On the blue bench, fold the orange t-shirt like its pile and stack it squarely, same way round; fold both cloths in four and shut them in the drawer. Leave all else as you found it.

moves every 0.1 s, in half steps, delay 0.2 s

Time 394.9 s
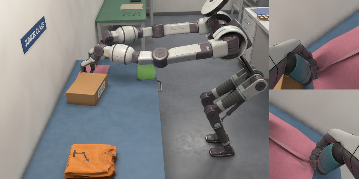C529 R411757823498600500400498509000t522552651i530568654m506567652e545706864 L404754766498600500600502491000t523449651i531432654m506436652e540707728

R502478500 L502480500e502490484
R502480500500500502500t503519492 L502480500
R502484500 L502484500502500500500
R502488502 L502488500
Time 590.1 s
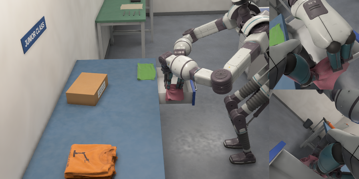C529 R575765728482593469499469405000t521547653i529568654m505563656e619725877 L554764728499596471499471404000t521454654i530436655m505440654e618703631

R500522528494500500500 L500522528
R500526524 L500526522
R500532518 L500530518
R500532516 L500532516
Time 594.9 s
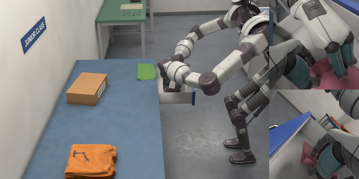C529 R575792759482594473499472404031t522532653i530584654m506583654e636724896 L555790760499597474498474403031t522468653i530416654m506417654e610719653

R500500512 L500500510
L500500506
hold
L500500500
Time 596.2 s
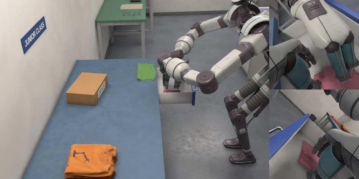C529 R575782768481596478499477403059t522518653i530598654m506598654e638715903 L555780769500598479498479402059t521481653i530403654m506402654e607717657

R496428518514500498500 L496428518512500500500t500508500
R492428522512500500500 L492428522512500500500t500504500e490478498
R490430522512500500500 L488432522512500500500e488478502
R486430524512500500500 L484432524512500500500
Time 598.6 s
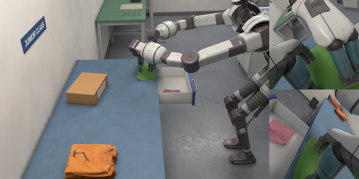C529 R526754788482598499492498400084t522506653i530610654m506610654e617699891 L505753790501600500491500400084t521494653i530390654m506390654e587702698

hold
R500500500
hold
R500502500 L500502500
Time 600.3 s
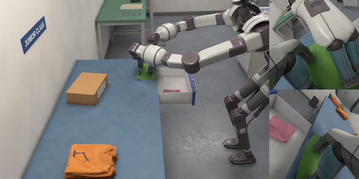C529 R526760788482598500492498400084t521506653i530610654m506610654e617701890 L504758790500600501491501400085t521495653i530390654m505390654e588705699

hold
Rt500504500i500495500m500497500 Lt500495500i500505500m500504500
Ri500494500m500495500 Lt500494500i500506500m500505500
Ri500494500 Li500506500
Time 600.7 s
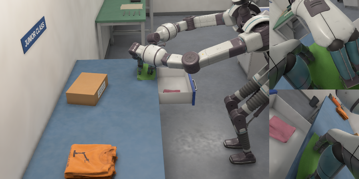C529 R526760788482598500492498400084t521506654i530610654m506610654e617701890 L504758790500600501491501400084t521495653i530390654m505390654e588705699

Rt501504500i500494500m500495500 Lt500495500i500506500m500505500
Rt501504500i500494500m500495500 Lt500495500i500506500m500505500
Rt501504500i500494500m500495500 Lt500495500i500506500m500505500
Rt501505500i500494500m500495500 Lt500495500i500505500m500505500
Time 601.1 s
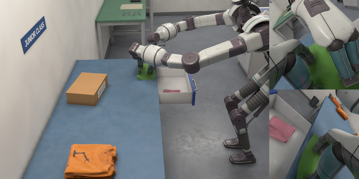C529 R526760788482598500492498400074t521509653i530603654m506604655e617701890 L504758790500600501491501400071t521489653i530399654m506396654e588705700

Rt501505500m500495500 Lt500495500i500505500m500505500
Rt501505500i500495500m500495500 Li500505500m500505500
Rt501505500i500495500m500495500 Lt501495500i500505500m500504500
Rt501505500m500495500 Lt501495500i500504500m500504500
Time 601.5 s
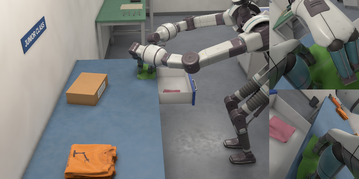C529 R526760788482598500492498400067t521511653i530599654m506598655e617701890 L504758790500600500491500400062t521485653i530404654m506401654e588705700

Rt501506500i500496500m500495500 Li500504500m500504500
Ri500496500m500495500 Lt500495500i500504500m500504500
Rt501505500i500496500m500495500 Li500504500m500504500
Rt501505500i500496500m500495500 Lt500495500i500504500m500504500
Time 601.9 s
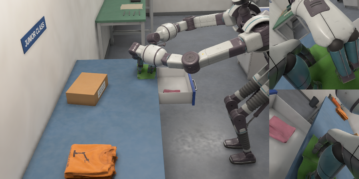C529 R526760788482598499492498400058t521515653i529595654m506592655e617701890 L504758790500600500491500400054t521481653i530409654m506406654e588705700

Rt501505500i500496500m500495500 Lt500496500i500504500m500504500
Rt501505500i500496500m500495500 Lt500495500i500504500m500504500
Rt501505500i500496500m500495500 Li500504500m500504500
Rt500505500i500496500m500495500 Lt500495500i500504500m500504500
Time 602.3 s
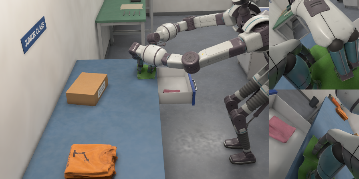C529 R526760788482598499492498400049t521520653i529591654m506586655e617701890 L504758790500600500491500400045t521477653i530413654m506411654e588705700

Rt500505500i500496500m500495500 Lt501495500i500504500m500504500
Rt500505500i501496500m500495500 Li500504500m500504500
Rt501505500i501496500m500495500 Lt501495500i500504500m500504500
Rt501505500i500496500m500495500 Lt500495500i500504500m500504500
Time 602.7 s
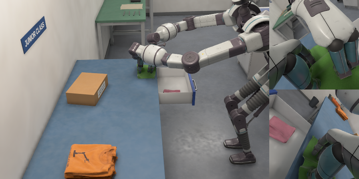C529 R526760788482598499492498400039t521524653i529588654m506580655e617701890 L504758790500600500491500400036t521473653i530418654m506416654e588705700

Rt501505500i500496500m500495500 Lt500495500i500504500m500504500
Rt500505500i500495500m500495500 Lt500495500i500504500m500504500
Rt500505500i500495500m500495500 Lt500495500i500504500m500504500
Rt500505500i500495500m500495500 Lt500495500i500504500m500504500
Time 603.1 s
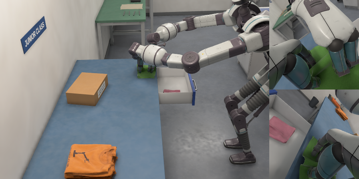C529 R526760788482598499492498400030t521529653i530584655m506574655e617701890 L504758790500600500491500400027t521468653i530422654m506420654e588705700

Rt500505500i500495500m500495500 Lt500495500i500505500m500504500
Rt500505500i500495500m500495500 Lt500495500i500505500m500504500
Rt500505500i500494500m500494500 Lt500495500i500505500m500504500
Rt500505500i500494500m500494500 Lt500495500i500505500m500504500
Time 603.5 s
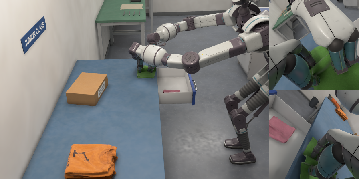C529 R526760788482598499492497400017t521535653i529579655m506567655e617701890 L504758790500600500491500400015t521462653i530428655m506426654e588705700

Rt500505500i500494500 Lt500495500i500505500m500504500
Rt500506500i500493500 Lt500494500i500505500m500505500
Rt500506500i500493499 Lt500494500i500506500m500505500
Rt500506500i501492499 Lt500493499i500506499m500505500
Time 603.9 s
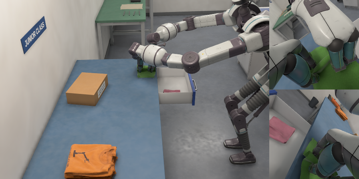C529 R526759788482598499492497400008t521539654i529574655m506562655e617701890 L504758790500600500491500400007t521458654i530433655m506430654e588705700

Rt501507499i501493499 Lt500497499m500505500
Rt501507499i500494500 Li500502499m500506500
R500510502t501504499i500494499 Lt500496499i500503499m500503499
Rt501507498i500496498m500496498 Lt501486496i499509497m500503498
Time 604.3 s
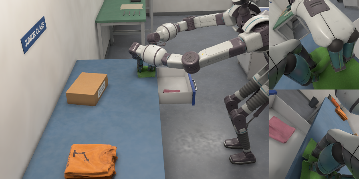C529 R526759788482598499492497400001t521544654i530568655m506562656e617701890 L504758790500600501491501400002t521457654i530436655m506435655e588705700

Rt502518494i499489495m500493496 Lt502477492i499515494m501505496
Rt503527490i499484493m501490495 Lt503470489i499520492m501508496
Rt504530489i499482492m501489494 Lm501508496
hold
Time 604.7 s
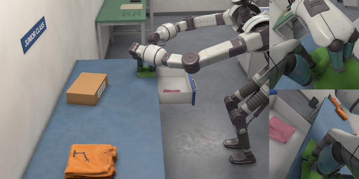C529 R526760788482598499492497400000t520544654i530566655m505562655e617701890 L504758790500600501491501400000t522456654i532437655m506436654e588705700

Lt502471489i492516493
hold
hold
Li498520491
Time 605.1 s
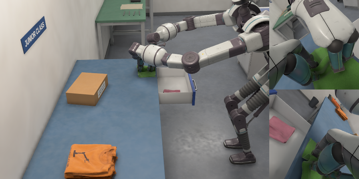C529 R526760788481598499492497400000t521545654i531565655m505563656e617701890 L505758791500600501491501400000t520454653i530436655m506437654e588705700

Lm501508496
hold
hold
hold
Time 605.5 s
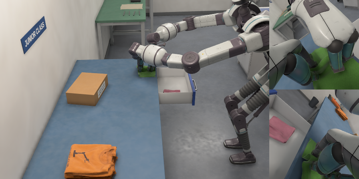C529 R526760788481598499492497400000t520545654i531565655m505563656e617701890 L505758791500600501491501400000t521454653i534436655m506436654e588705700

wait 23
R502504502 L498502498
R502496502 L498494498
R500486502 L498484498
R502476500i498483493 L498474498e494482492
R502470500 L498468498
R502470500 L500466498
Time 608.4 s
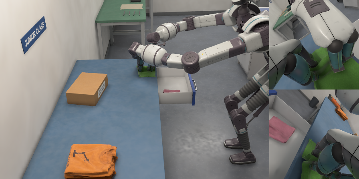C529 R525758788482598499492498400000t521545654i531565654m505563656e617701890 L504757791500600500491500400000t521454653i534436655m506436654e588704699

R502470500 L498468498
R502470500 L498470498
R500470502e496480504 L498470500
R500470502 L498468500
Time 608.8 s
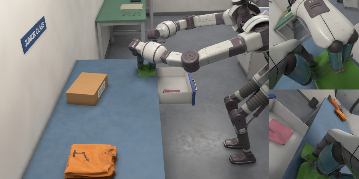C529 R526752788482598499492498400000t520545654i529565655m505563656e616698891 L505751790500600500491500400000t521454653i534436655m506436654e587701698

R502472502 L498470500
R502476500 L498474500
R502484500 L498482500
R502488500 L498488498
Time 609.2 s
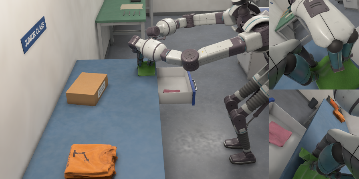C529 R526746788482598499492498400000t520545654i529565655m505563656e616695891 L505744790500600500491501400000t522454653i534436655m506436654e586699697

L498494498
hold
hold
hold
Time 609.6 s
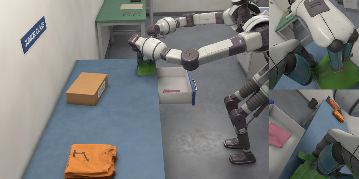C529 R526743788482598499492498400000t520545654i529565655m505563656e615694891 L505742790500600500491501400000t522454653i534436655m506436654e586697697

R502488500 L498488500
R502476500 L498474500
R502458500 L500458498
R506450502 L502450498e494472492
R516452506 L512450504
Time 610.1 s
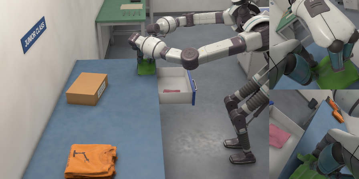C529 R526739788482598499492498400000t520545654i529565655m505563656e615692892 L505737790500600500491500400000t522454653i534436655m506436654e586696696

R528462510500498500500e514480522 L524460508500498500500
R542474516e522482530 L538474512
R548484520500498498500e528488534 L546482516500498500500
R552492522500498498500e532494536 L550490518500498500500
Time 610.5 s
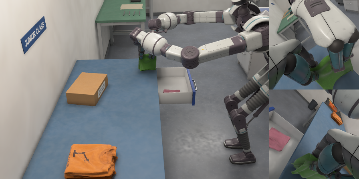C529 R531730790481598499493498400000t520545654i529565655m505563656e617688896 L510729792500600500492500400000t522454653i534436655m506436654e586693692

R552494523500498498500 L548492518500498500500
R552498524500498498500 L548494520500498500500
R550500526500498498500 L548496522
R548500530 L546500524500498498500
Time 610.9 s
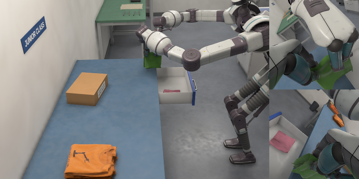C529 R542729794481598499495498400000t520545654i529565655m505563656e625687903 L520727796499600500494500400000t522454653i534436655m506436654e587695687

R548504532500498498500 L544502528502498498500
R546508534 L542504532502498500500e504506494
R544508536500498498500 L542506534500498500500
R542508538 L540506534
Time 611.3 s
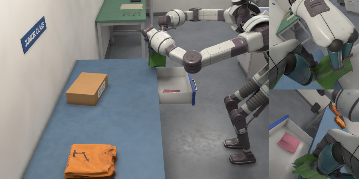C529 R551730801482598499497498400000t520545654i529565655m505563656e633687910 L530728802500600501496501400000t522454653i534436655m506436654e588697685

R542510538500498498500 L538508536500498500500
R540512540e546488532 L536510538
R538512542500498500500 L536510538500498500500
R538512542 L536510538
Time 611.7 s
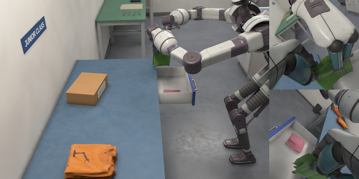C529 R559731807482598498498498400000t520545654i529565655m505563656e641687915 L538729808500600500497500400000t522454653i534436655m506436654e588698686

R538514542 L536512538
R538514542500500498500 L534514538
R536516542 L534514540
R534518540 L534516540
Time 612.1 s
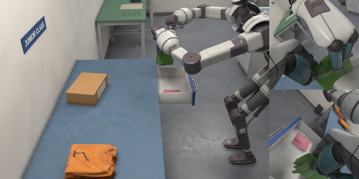C529 R567734816481598498499498400000t520545654i529565655m505563656e651685921 L546732816500600500498500400000t522454653i534436655m506436654e588701689

R532522542 L530520540e498506520
R530524544 L528522540
R528526544 L526522542
R522528544 L520526542
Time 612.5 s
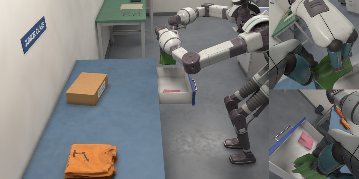C529 R575738825481598498499498400000t520545654i529565655m505563656e664683927 L554736825500600500498500400000t522454653i534436655m506436654e588703695

R514532546 L512530544502500500500
R506534546502500498500 L506532544
R502534546504500498500 L500534542504500500500
R500538542504500500500 L498536540
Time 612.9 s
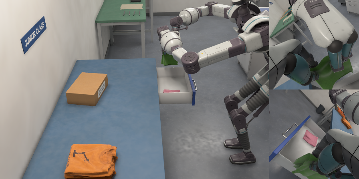C529 R578744834482598498499498400000t520545654i529565655m505563656e672681930 L557743835500600501498501400000t522454653i534436655m506436654e589707702

R500542538504502500500e514494504 L498540536504500502500
R500548526506502500500 L498544524506500502500
R498550512510500500500 L498550510508500500500
R500550500510500500500 L498550500510500500500e514534488
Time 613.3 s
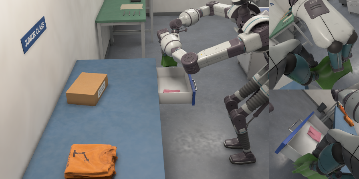C529 R578752842482598501499501400000t520545654i529565655m505563656e675681931 L557751842500600504498504400000t522454653i534436655m506436654e590712708

R498544498510500500500 L496544496510500502500
R500534498 L498532494508500502500
R500524498504500500500 L500522496
R500514500 L498512498502500500500
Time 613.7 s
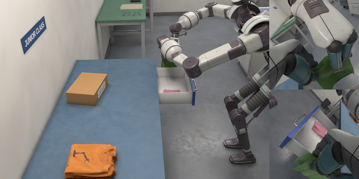C529 R578762842482598507499507400000t520545654i529565655m505563656e672684929 L557760842500600510498510400000t522454653i534436655m506436654e593718706

R500506500502502500500
hold
hold
hold
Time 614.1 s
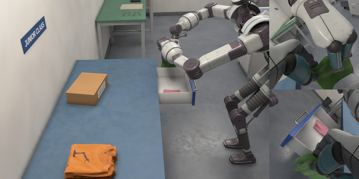C529 R578763842482598508499508400000t520545654i529565655m505563656e672685929 L557762842500599511498511401000t522454653i534436655m506436654e594719705

R500500502
hold
hold
hold
